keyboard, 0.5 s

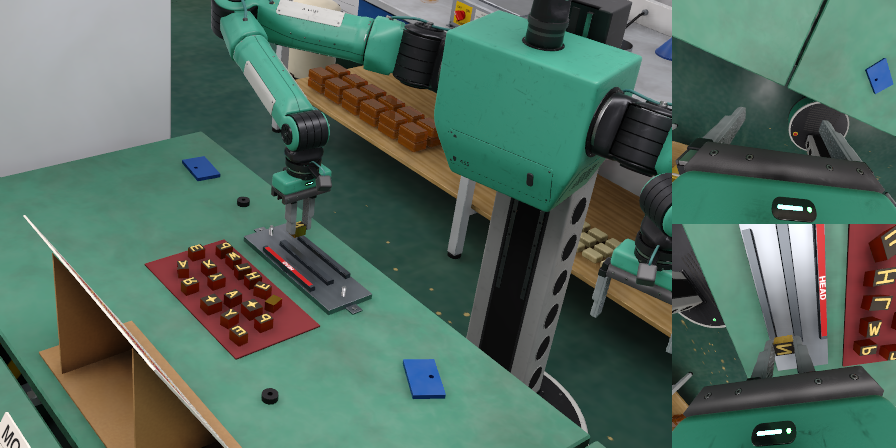R 17 993 1615, 1 100 0, -80 1 -60, 27. L 522 821 1125, 0 100 0, -78 0 62, 110. Base. Camera 1055, 5 52 85, 100 -9 0

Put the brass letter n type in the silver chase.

R> a3 f23 w3 x27
